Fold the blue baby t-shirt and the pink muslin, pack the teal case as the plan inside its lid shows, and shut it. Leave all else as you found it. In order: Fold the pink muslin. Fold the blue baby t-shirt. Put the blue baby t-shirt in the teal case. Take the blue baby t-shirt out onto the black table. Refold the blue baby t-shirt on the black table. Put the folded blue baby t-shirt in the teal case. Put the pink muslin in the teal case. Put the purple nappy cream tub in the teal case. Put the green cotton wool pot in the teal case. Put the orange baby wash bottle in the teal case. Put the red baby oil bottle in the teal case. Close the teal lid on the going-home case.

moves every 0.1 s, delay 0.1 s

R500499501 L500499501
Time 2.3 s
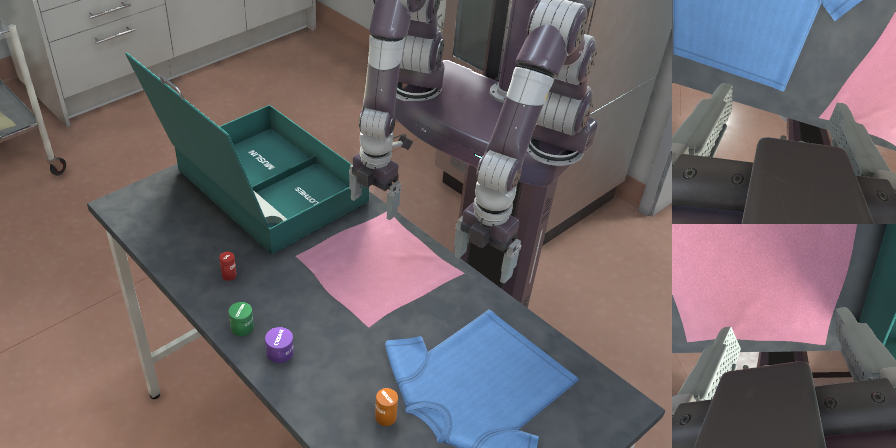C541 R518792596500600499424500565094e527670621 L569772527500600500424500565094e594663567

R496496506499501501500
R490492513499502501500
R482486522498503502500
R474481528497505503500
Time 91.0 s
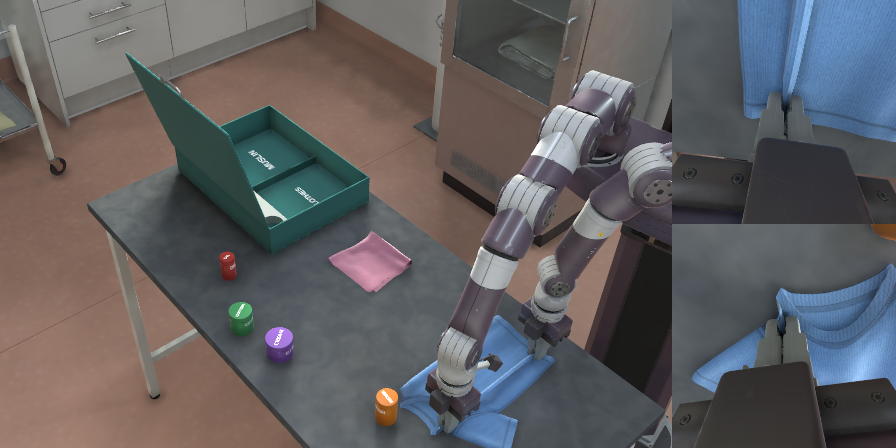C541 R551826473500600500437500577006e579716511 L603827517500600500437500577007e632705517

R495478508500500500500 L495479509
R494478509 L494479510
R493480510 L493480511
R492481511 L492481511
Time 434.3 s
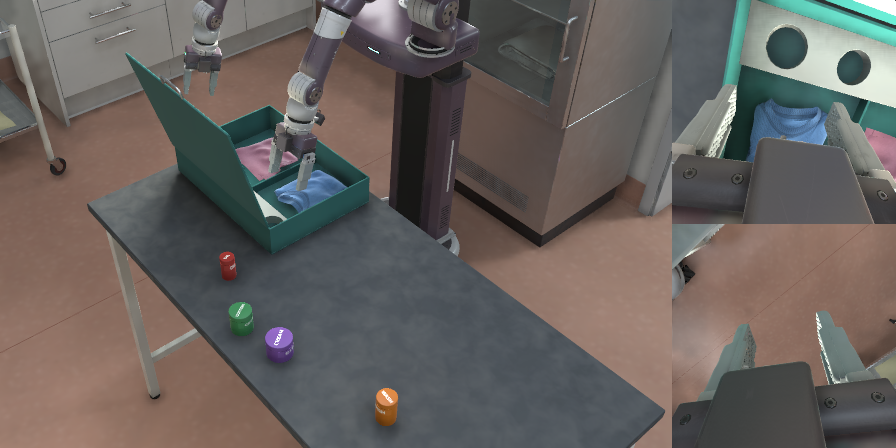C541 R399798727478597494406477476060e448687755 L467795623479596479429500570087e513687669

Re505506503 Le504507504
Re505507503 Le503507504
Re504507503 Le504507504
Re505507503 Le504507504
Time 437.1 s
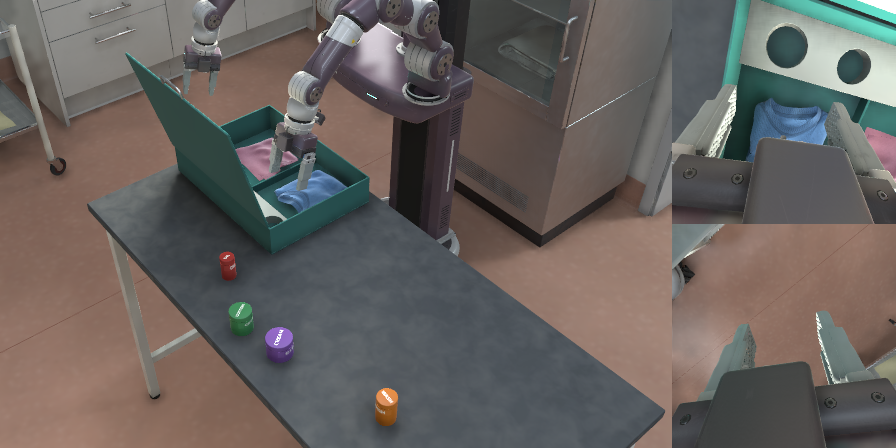C541 R399798727478597494406477476060e461704763 L468795623479596479429500570087e522705679

Re502507501 Le502507502
Re502507501 Le502507502
Re502507501 Le502507502
R501500501e502507501 Le502507502
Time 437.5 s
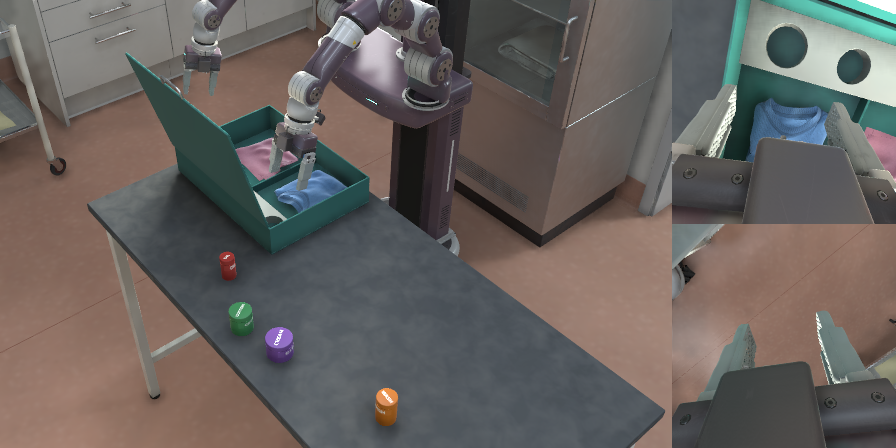C541 R399798727478597494406477476060e462707764 L467795623479596479429500570087e523708680

Re502507501 Le502507502
Re502507501 Le502507502
Re502507501 L501500501e502507501
Re501507501 Le501507501
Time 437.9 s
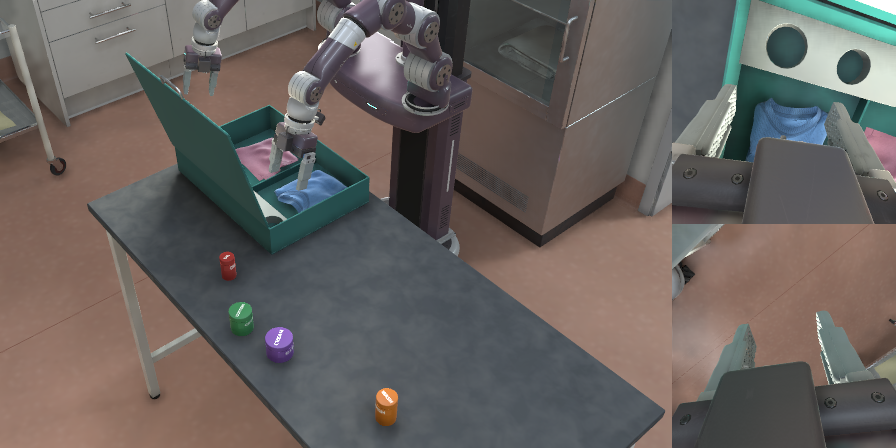C541 R399798727478597494406477476060e463710765 L467795623479596479429500570087e524711681

Re501506501 Le501505501
R500499500
hold
hold
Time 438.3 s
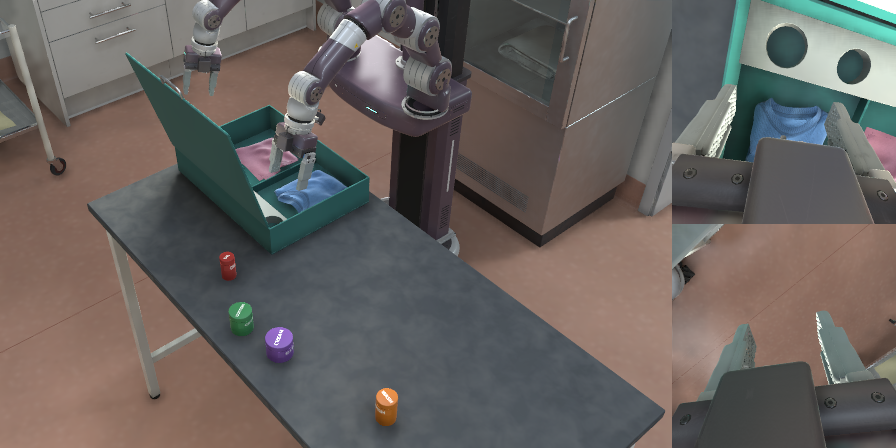C541 R399798727478597494406477476060e463711765 L467795623479596479429500570087e525712681

hold
hold
R501500502
R500500503 B500502500
R499499503 B501503500
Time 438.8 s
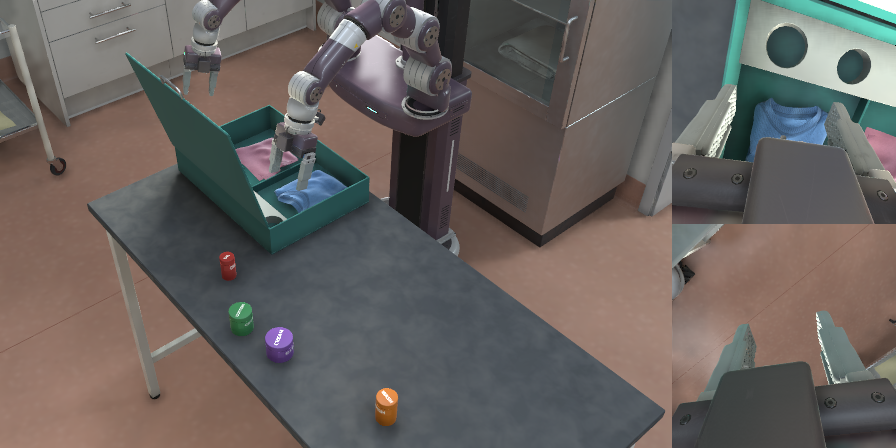C541 R399798727478597494406477476060e464711765 L467795623479596479429500570087e525712681

R499499503 B501504500
R499499505 B501505500
R498499507 B501507500
R498499508 B502508500
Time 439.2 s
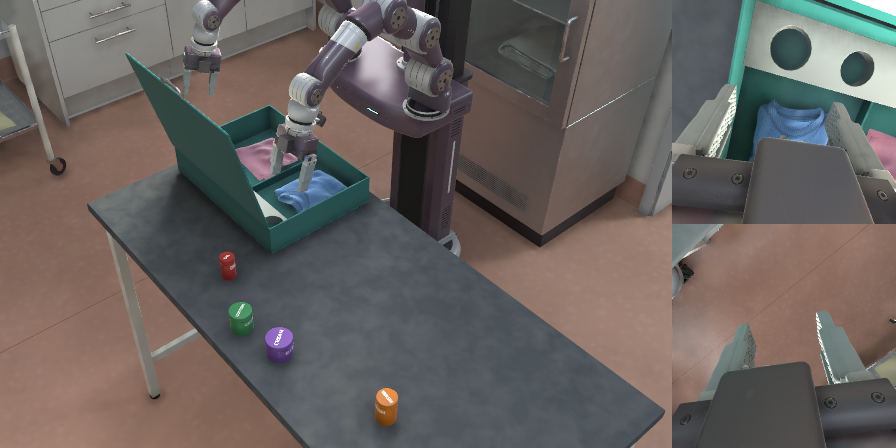C541 R399798727478597494406477475060e464711764 L468795621479596479429500570087e526712679

R498499508 B502509500
R497499509 B502509500
R496499510 B503510500
R495499511 B503511500
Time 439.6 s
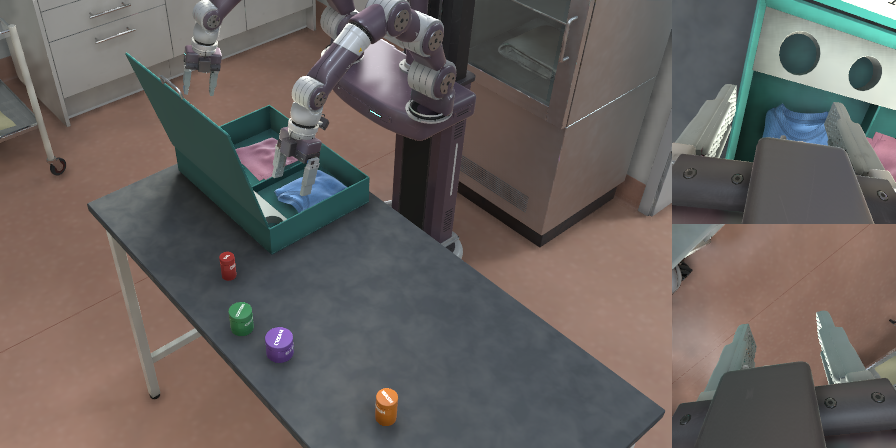C541 R399798727478597494406477476060e465711762 L470795618479596479429500570087e527712675

R495500511 B503513500
R496500512 B503513501
R496499513 B503514501
R495499514 B503514500
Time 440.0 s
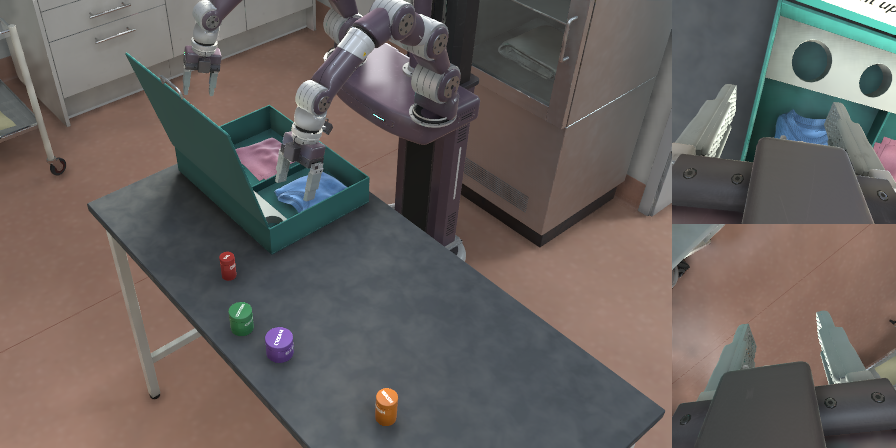C541 R399798727478597494406477475060e467711759 L473795612479596479429500570087e530712670

R494499515 B503515500
R494499515 B504516500
R494499515 B504516500
R494499514 B504517500
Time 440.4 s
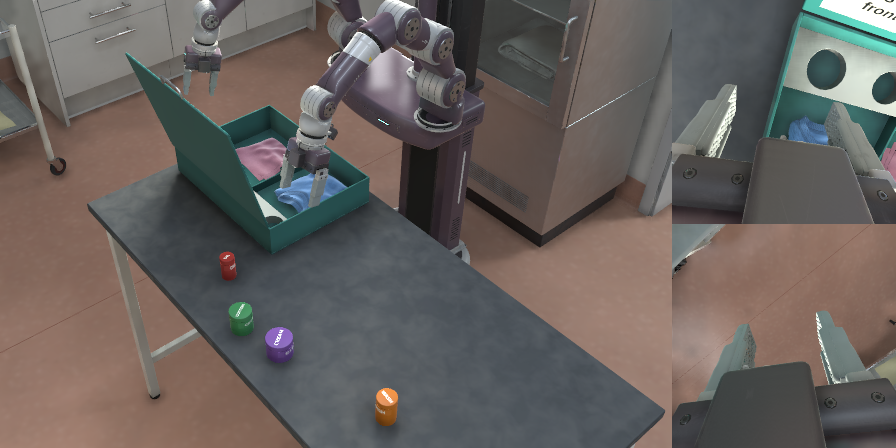C541 R399798727478597494406477475060e469711755 L476795606479596479429500570087e533712664

R493499516 B504517500
R493499516 B504517500
R493499516 B504517500
R493499516 B504517500
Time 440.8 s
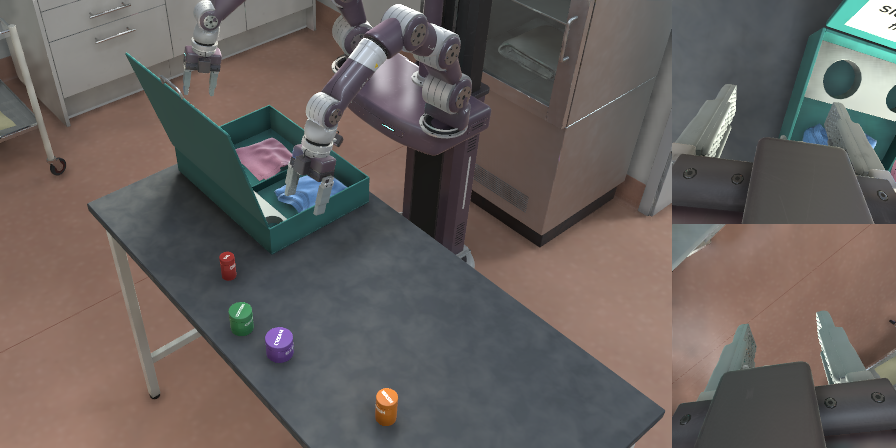C541 R399798727478597494406477475060e470711751 L479795600479596479429500570087e536712657

R494499516 B504517500
R494499516 B503517501
R494499516 B503517501
R494498516 B504517500
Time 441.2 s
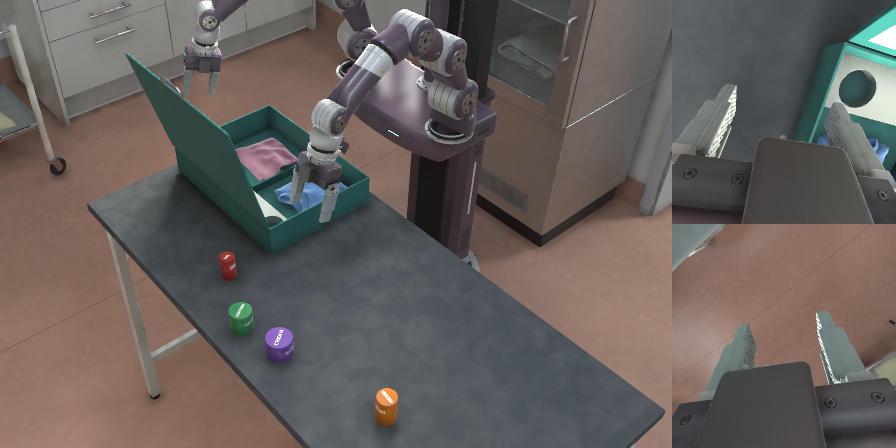C541 R399798727478597494406477475060e472711747 L483795593479596479429500570087e540712651

R494499515 B504517500
R493500514 B504516500
R494499514 B504515500
R495499515 B503515500
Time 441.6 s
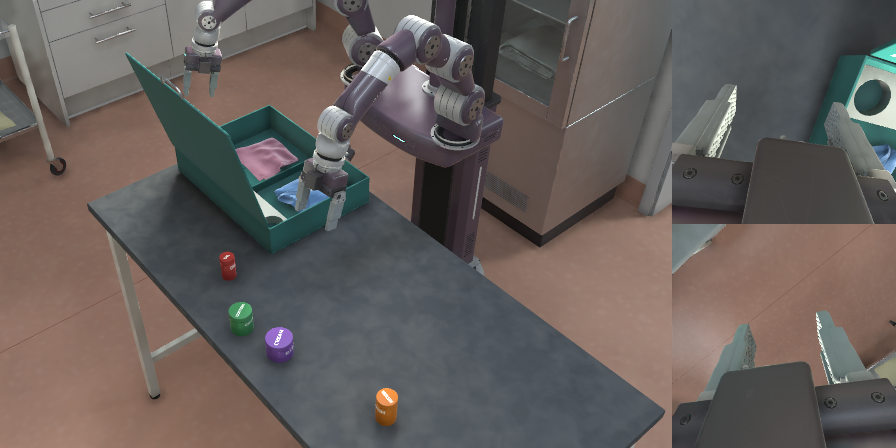C541 R399798726478597494406477475060e473712743 L485795587479596479429500570087e542712645

R495499514500500500500 B503514500
R496499513 B503513500
R495499511 B503513500
R495500511 B503512500
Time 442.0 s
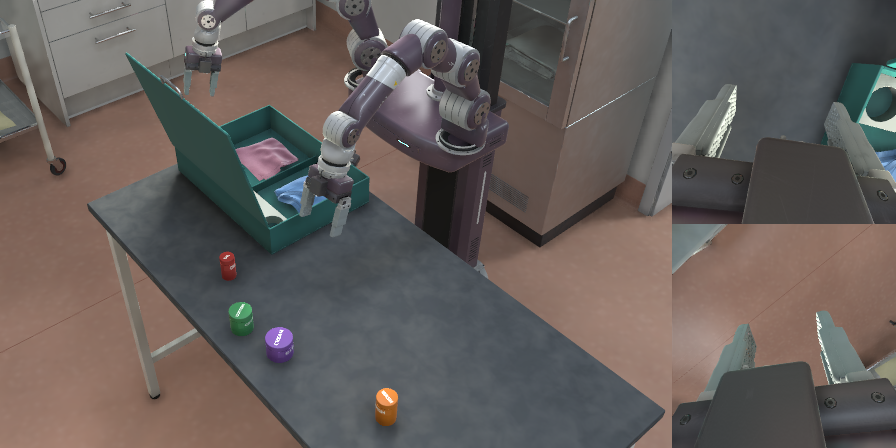C541 R399798726478597494406478475060e474713740 L488795582480596479429500570087e545712639

R496499510 B503511500
R497499509 B502510500
R497499509 B502509500
R498499508 B502508500
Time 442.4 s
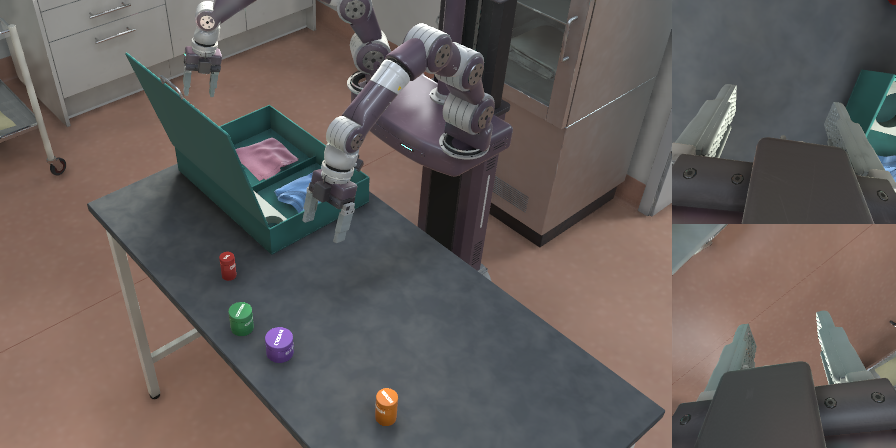C541 R400798726478597494406478475060e475713737 L490795577479596479429500570087e547712635

R498499507 B501507501
R498499505 B501506500
R499498505 B501505500
R499499504 B501504500
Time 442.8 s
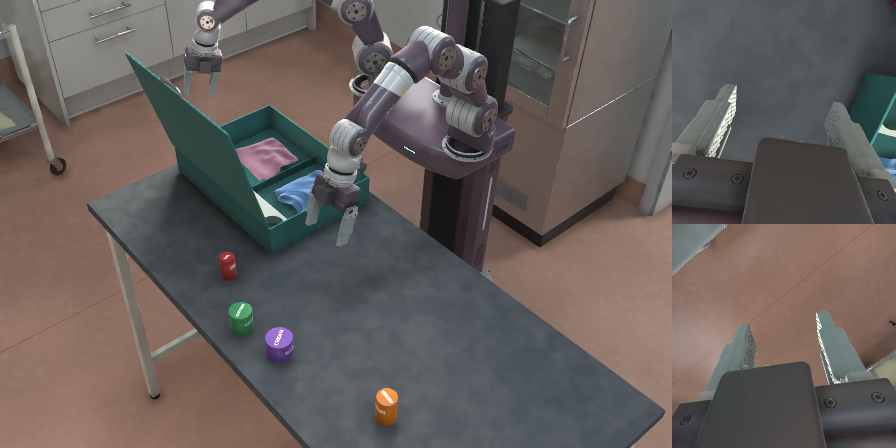C541 R400798726478597494406477475060e475714736 L491795575479596479429500570087e548712633

hold
R500499502
R500499506 B501501500
R500499507 B502502500
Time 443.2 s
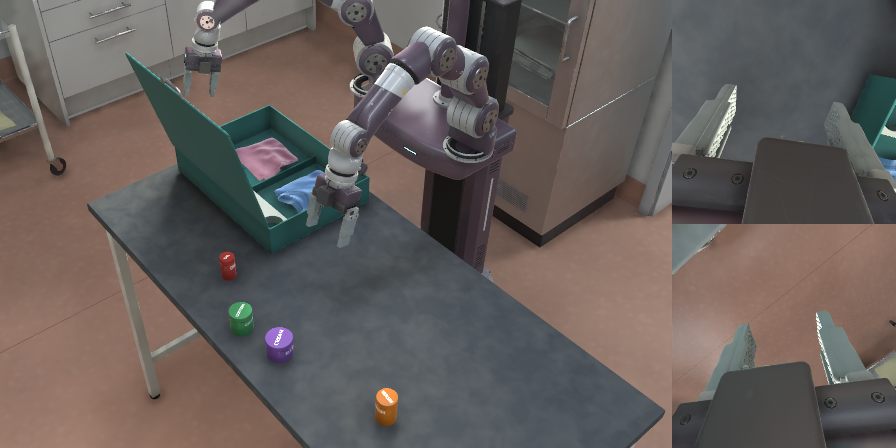C541 R399798727478597494406477475060e475714736 L492795574480596479429500570087e549712632

R501499506 B503503500
R503499506 B505503500
R504499508 B507504500
R504499510 B509506500
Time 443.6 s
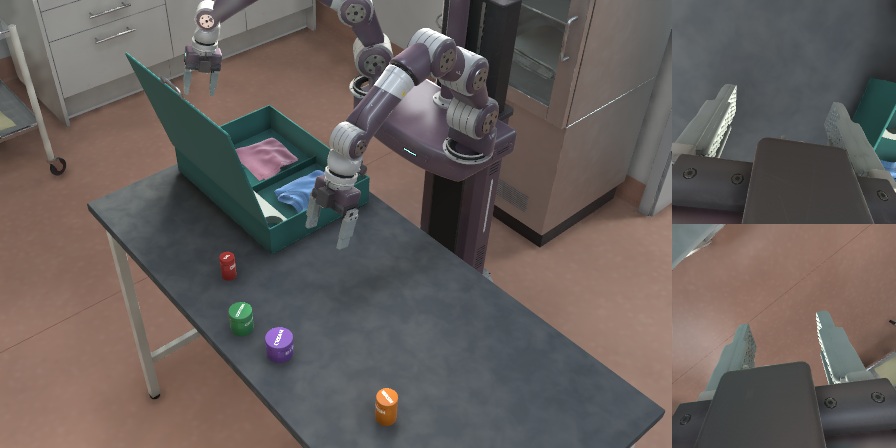C541 R399798728478597494406477475060e475714735 L491795572480596479429500570087e548712630

R504499511 B510507500
R505498512 B511508500
R505499514 B511508500
R505499515 B512509500
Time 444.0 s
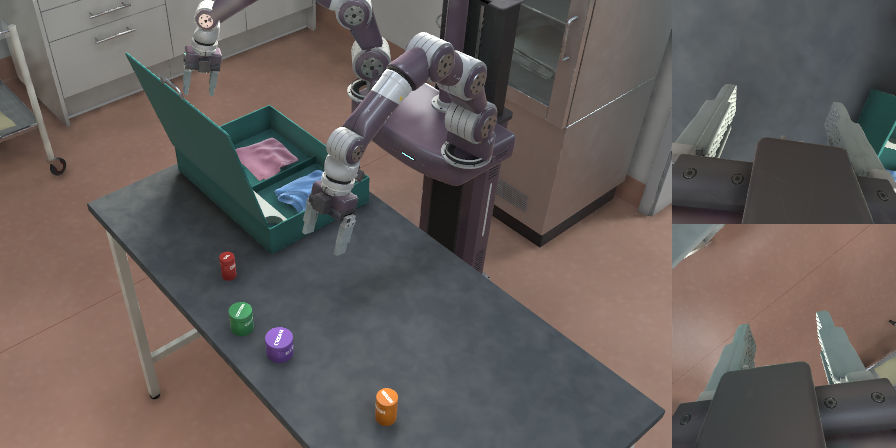C541 R399798727478597494406477475060e475713732 L489795567480596479429500570087e546712625

R506499516 B513509500
R506499515 B514510500
R505499515 B514510500
R505499515 B513509500
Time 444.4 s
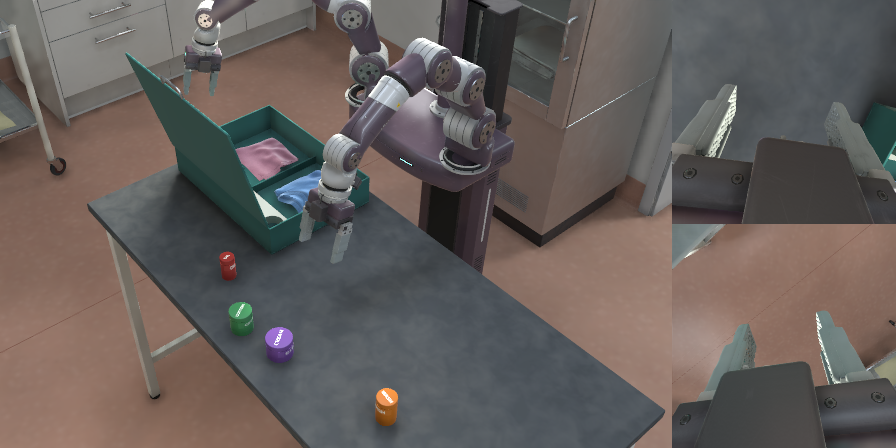C541 R399798727478597494406477475060e474712728 L488795560480596479429500570087e545712618

R506499515 B513509500
R505499515 B512509500
R504498514 B511508500
R504498512 B510507500
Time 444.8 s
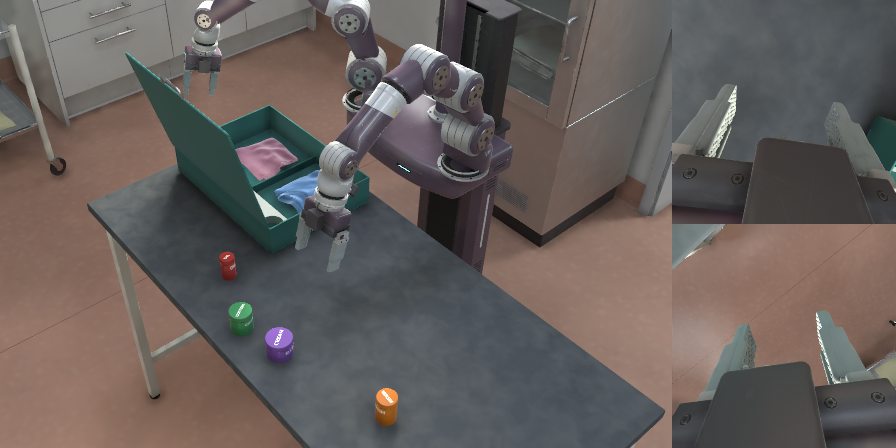C541 R399798727478597494406477475060e474712724 L486795554480596479429500570087e543712612

R504499511 B509506500
R504500509 B508506500
R503499507 B506505500
R503499505 B504503500
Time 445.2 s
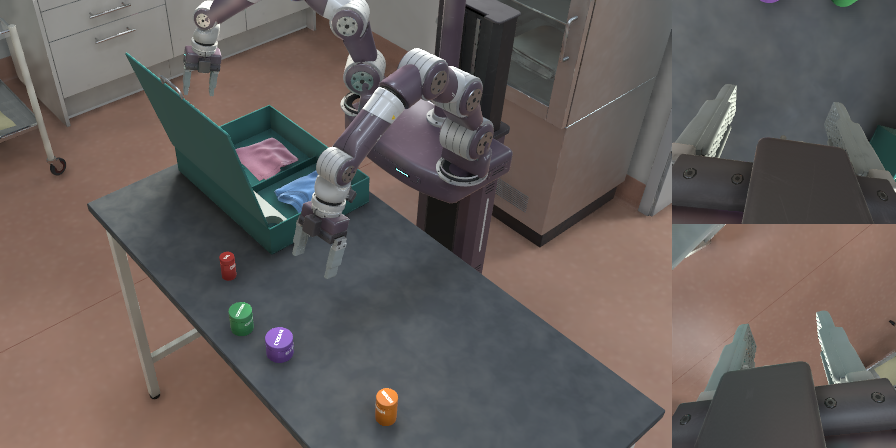C541 R399798727478597494406477475060e473711722 L485795550480596479429500570087e542712608

B503502500
hold
R501499501
hold
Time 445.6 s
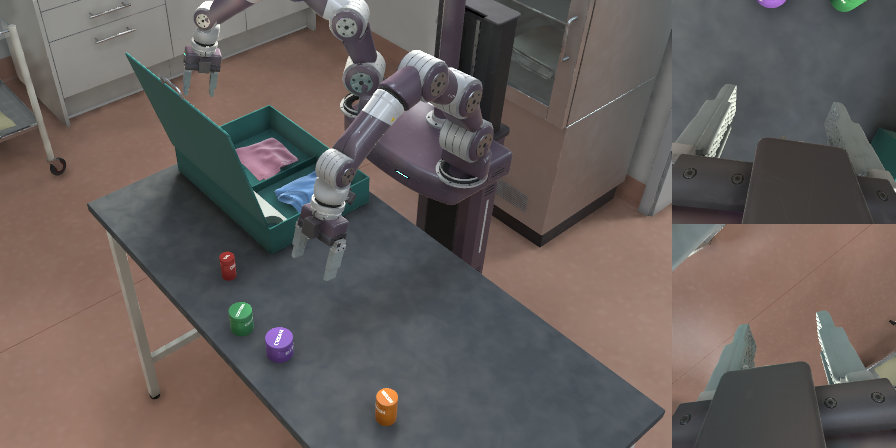C541 R399798727478597494406478475060e473711721 L485795549480596479429500570087e542712607

hold
hold
L500500499
L498502494499500501500
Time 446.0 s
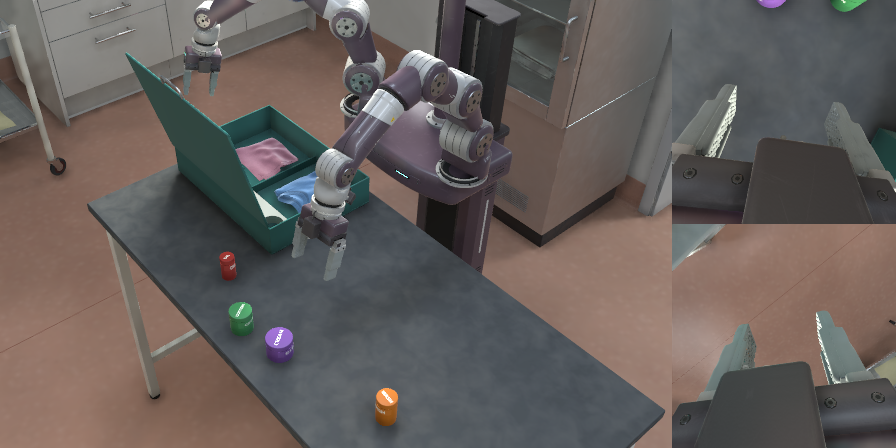C541 R399798727478597494406477475060e473711721 L484795549480596479429500570087e541712607

L494505487498500502500
L490509480497499503500
L487512474497499503500
L486513472496499504500
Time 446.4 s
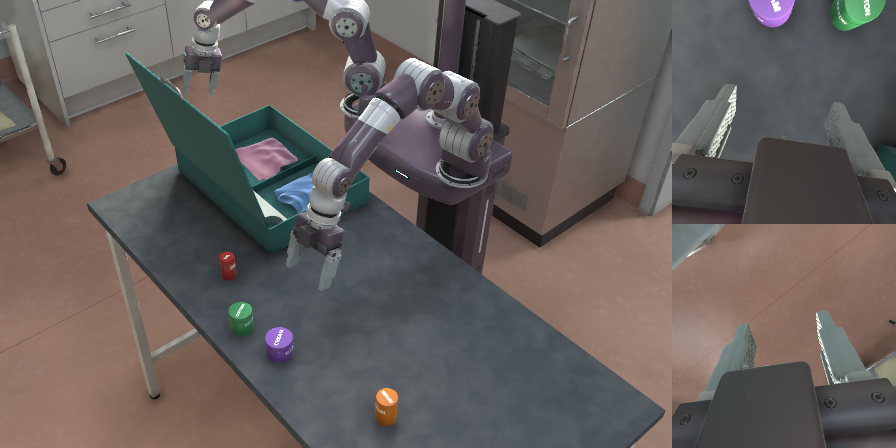C541 R399798727478597494406477475060e473711721 L480799541477594476428500570087e538717602

L485513472496499504500
L485512472495499504500
L485512472495499505500
L486512472496499505500
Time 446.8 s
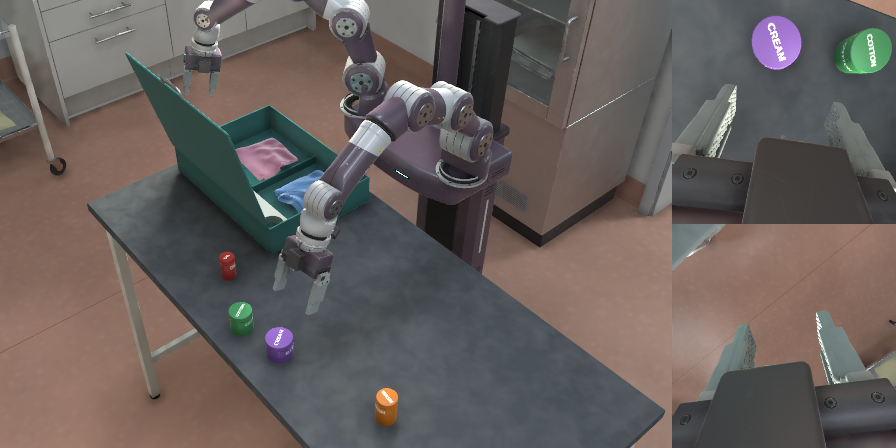C541 R399798727478597494406477475060e473711721 L474805530472591470427500568087e533726595

L486511472496499504500
L489509478496499503500
L492506485497500503500
L497502492498500502500
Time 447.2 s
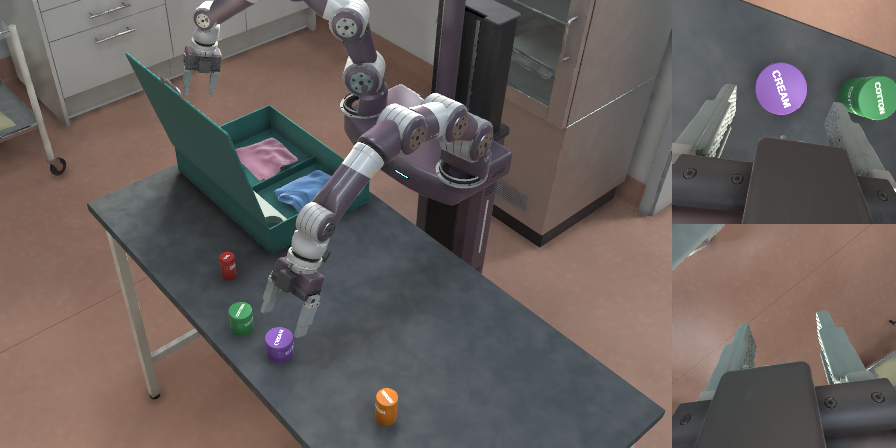C541 R399798727478597494406477475060e473711721 L469809520469589467426500568087e530735589

hold
L501499500
hold
L500500500500500500494
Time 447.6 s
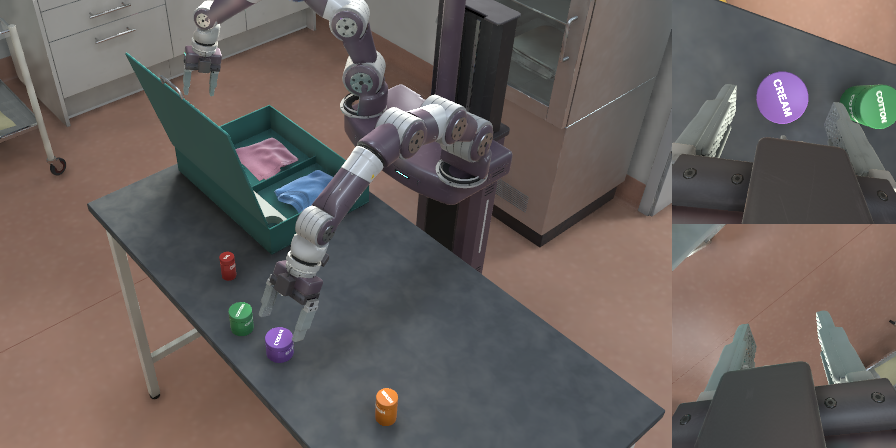C541 R399798727478597494406477475060e473711721 L468810520468588466426500568087e530735589

L500504499
L499509498500500500488
L497515497
L496518496500500501497
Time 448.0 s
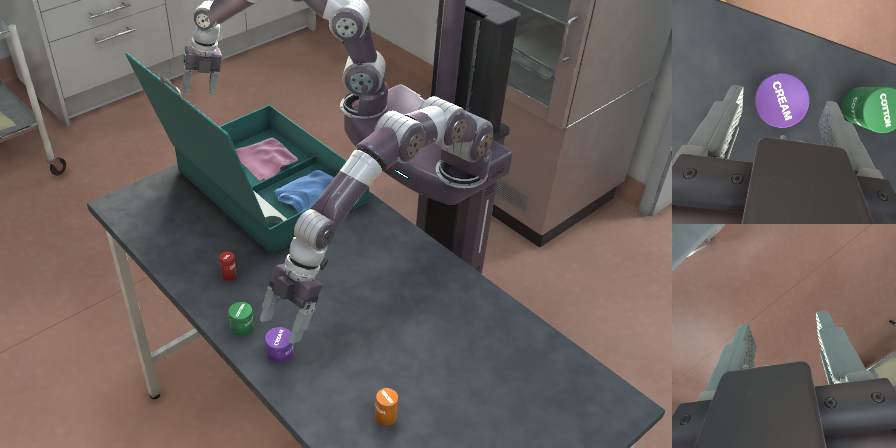C541 R399798727478597494406477475060e473711721 L467813519469589466426500568075e529739588

L497516496
L499511497
hold
L501500500499500500500
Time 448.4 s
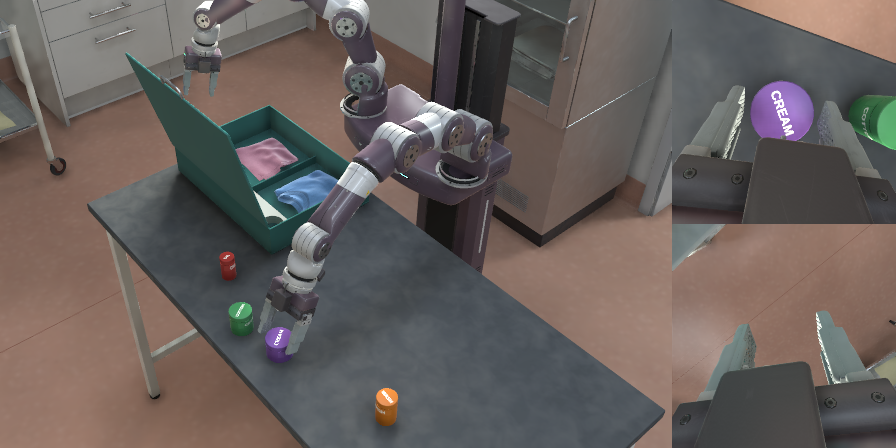C541 R399798727478597494406477475060e473711721 L466819517468588466426499568072e528743586

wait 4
L501499500
hold
hold
L501499500500500500490
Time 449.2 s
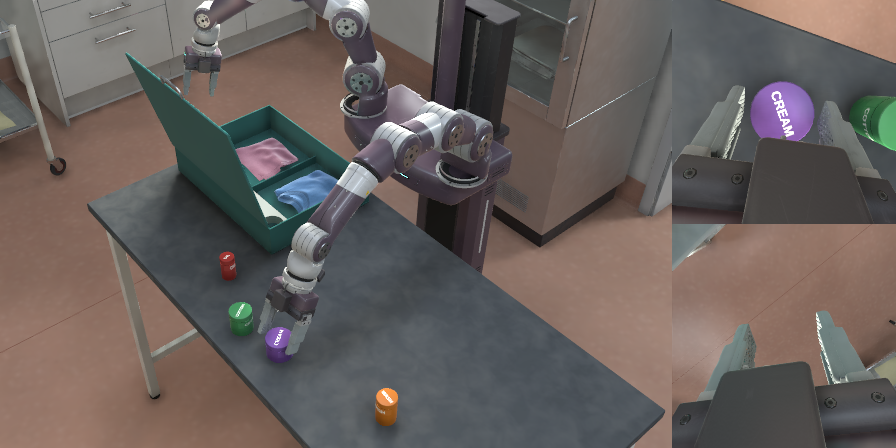C541 R399798727478597494406477475060e473711721 L466819517468588465426500568072e528743586

hold
hold
L501499500
L501499500500500500493
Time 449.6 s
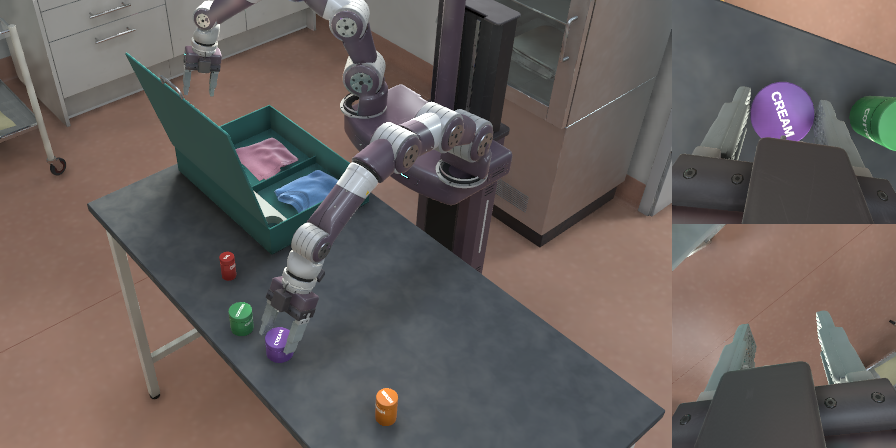C541 R399798727478597494406477475060e473711721 L466819517468588465426500568062e528743586

hold
hold
hold
L501499500500500500490
L501499500500500500490
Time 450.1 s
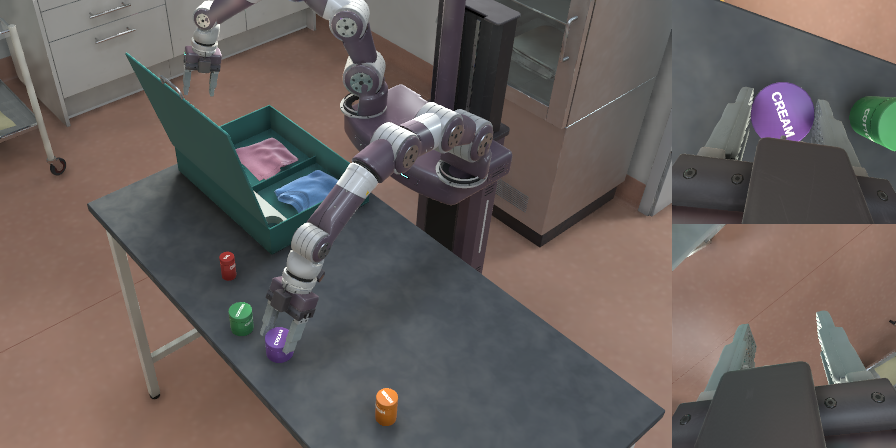C541 R399798727478597494406477475060e473711721 L466819517468588465426500568057e527743586

L501499500500500500490
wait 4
L503489502
L505479505
L508471514500501500500
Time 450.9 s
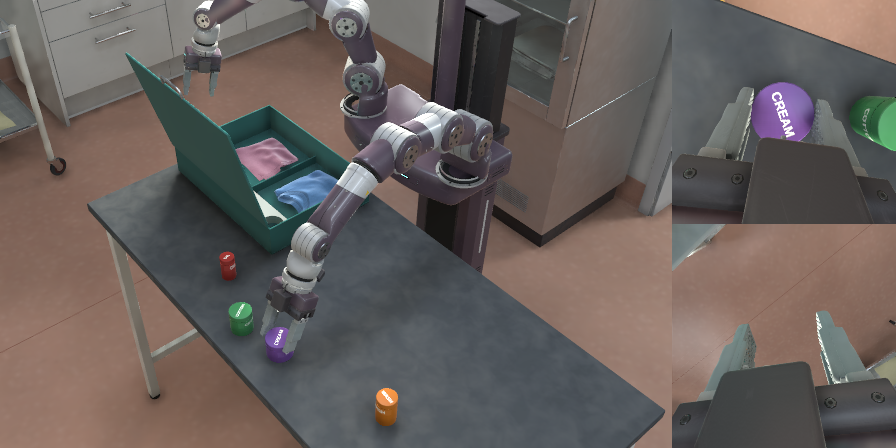C541 R399798727478597495406478475060e473711721 L467816517468588465426500568057e528740587

L511470524500502500500
L513470531500503500500
L514473536501503500500
L515476538501503500500
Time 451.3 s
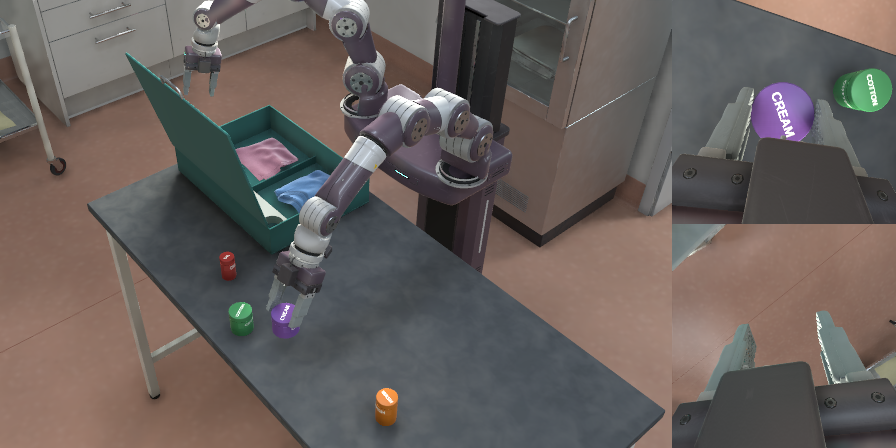C541 R399798727478597494406478475060e473711721 L471804528467588466428500570057e534724597

L515477539501504500500
L514477540501504499500
L514478540501504499500
L512482541501504500500
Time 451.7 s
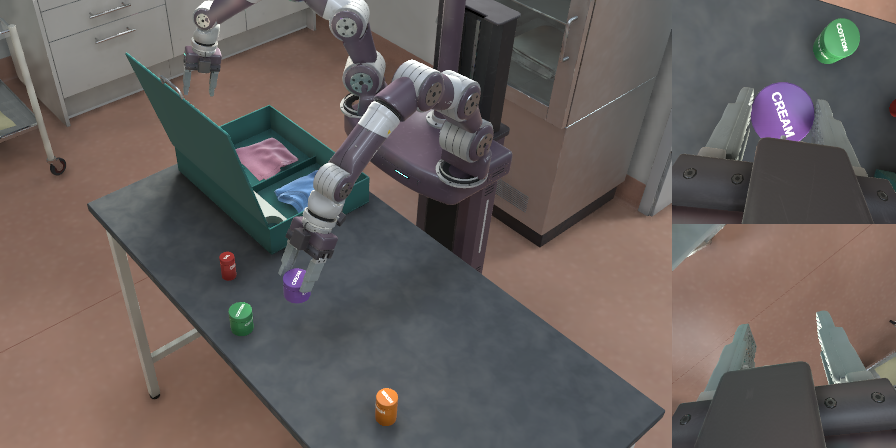C541 R399798727478597494406478475060e473711721 L476795544465588468432500573057e542712608

L508486543501504500500
L504491545501504499500
L502495546501504499500
L500498547500504500500
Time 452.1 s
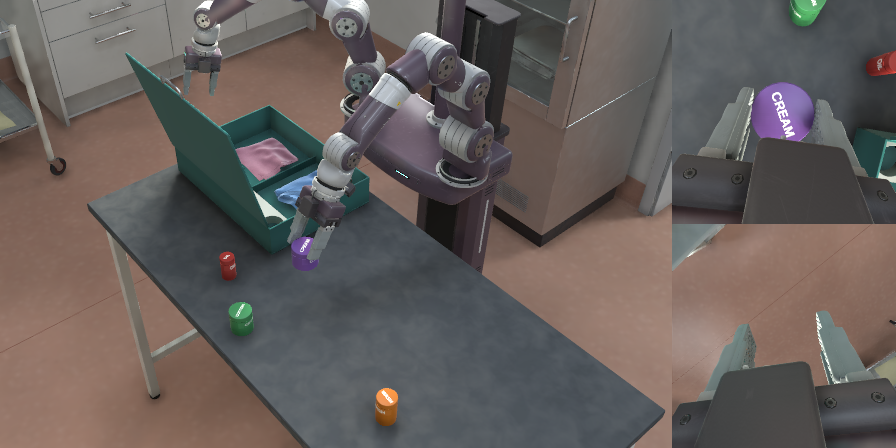C541 R399798727478597494406478475060e473711721 L479790562464588470436500577057e548705620

L500498548500505500500
L498498547501505500500
L495499546501504500500
L490500543501503500500
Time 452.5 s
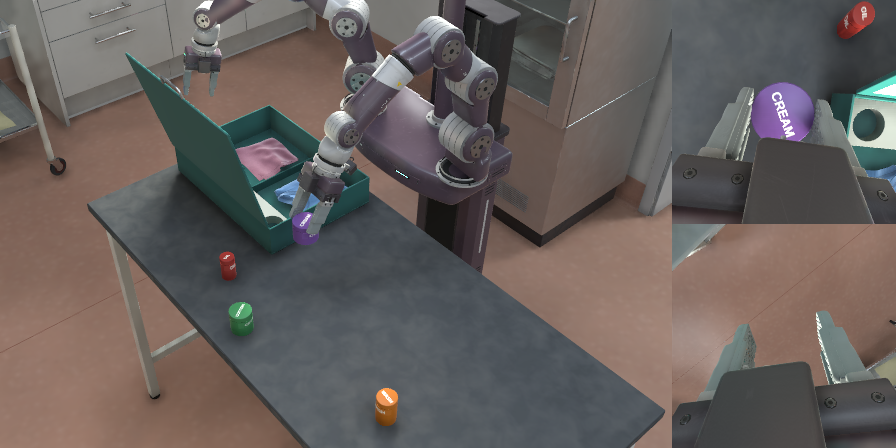C541 R399798727478597494406478475060e473711721 L478789581462588472441501581057e552702628

L485500542501503500500
L479500539
L473501538
L471501536501502501500
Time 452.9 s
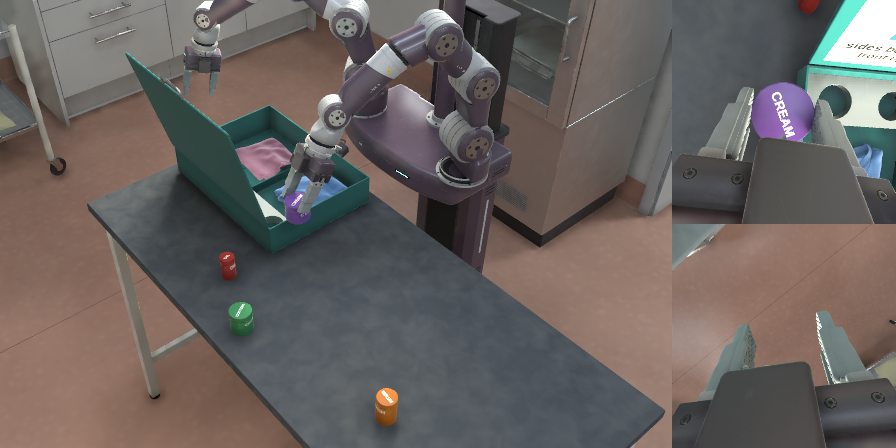C541 R399798727478597494406477475060e473711721 L470790598462588473443501582057e548703633

L471501535
L477500528
L484500520
L492499510
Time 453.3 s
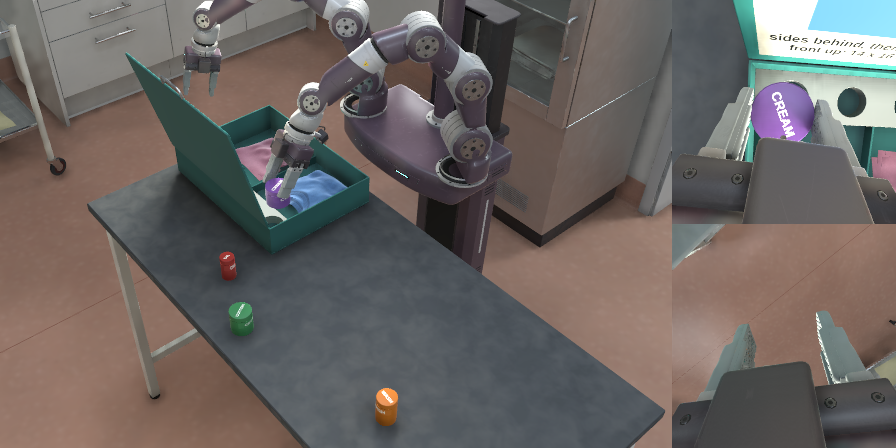C541 R399798727478597494406478475060e473711721 L459791611461588474445500583057e542706636

hold
hold
hold
L501505500
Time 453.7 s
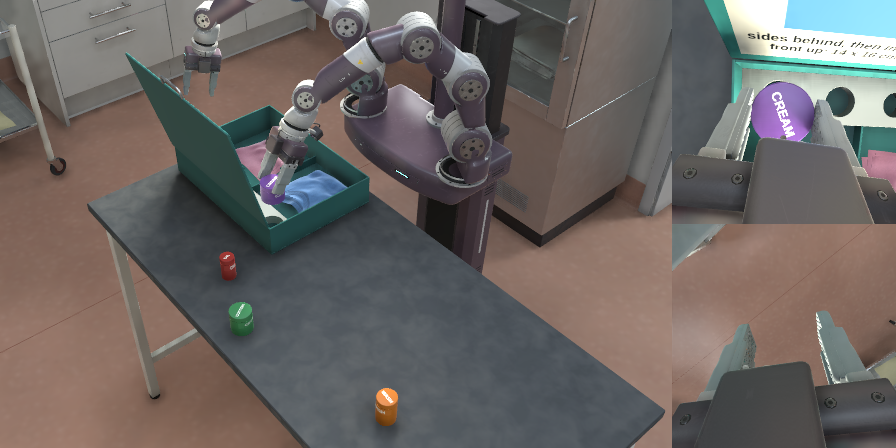C541 R399798727478597494406477475060e473711721 L458791613461588474445500583057e541706636

L500512500
L499519499
L499523498
L499526498
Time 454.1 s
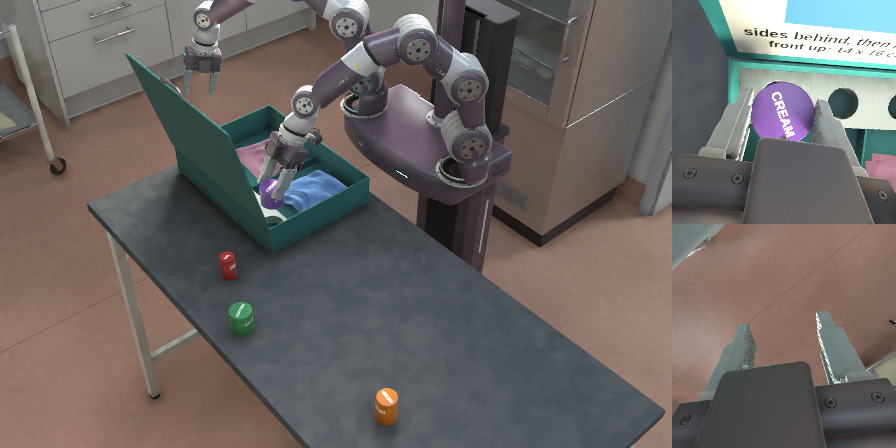C541 R399798727478597494406477475060e473711721 L457797612461588474445500583057e537709636

L499525499
L499520499
L500513500
L501506500
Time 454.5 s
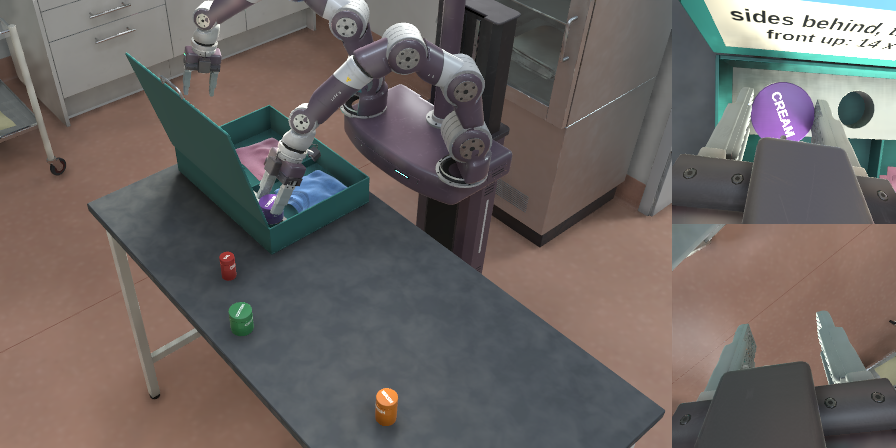C541 R399798727478597494406478475060e473711721 L456807612461588475445500583057e533713635

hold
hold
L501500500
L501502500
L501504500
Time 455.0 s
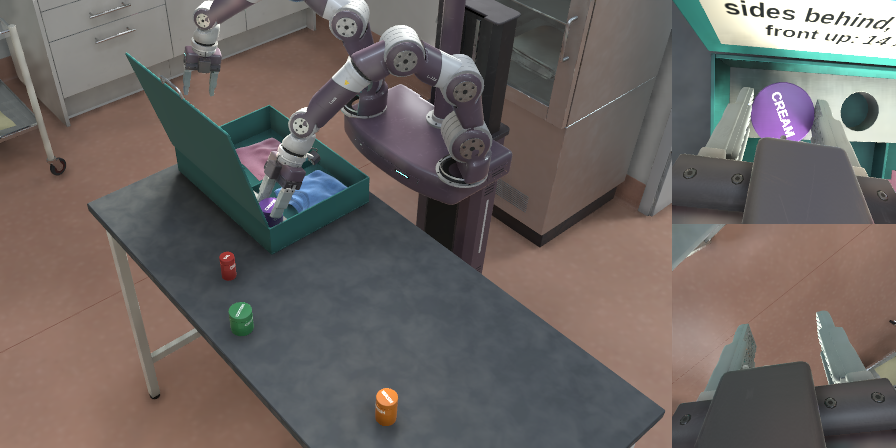C541 R399798727478597494406477475060e473711721 L456809612461588475445500583057e532714635

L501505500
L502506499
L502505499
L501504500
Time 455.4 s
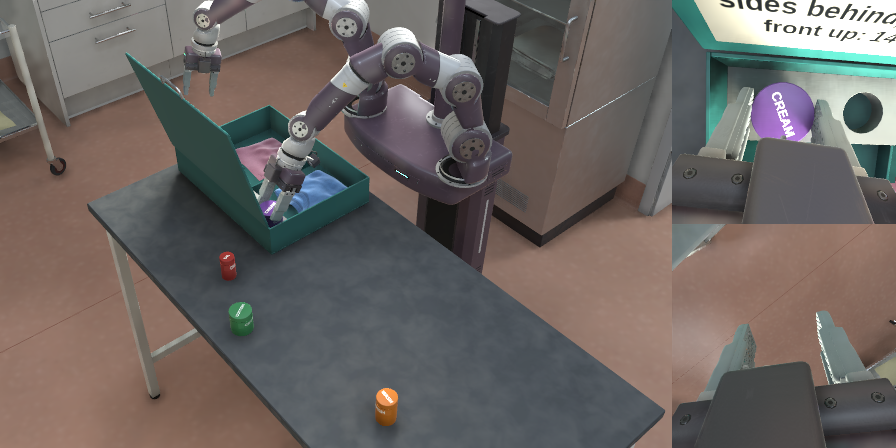C541 R399798727478597494406478475060e473711721 L456811612461588475445500583051e531715635

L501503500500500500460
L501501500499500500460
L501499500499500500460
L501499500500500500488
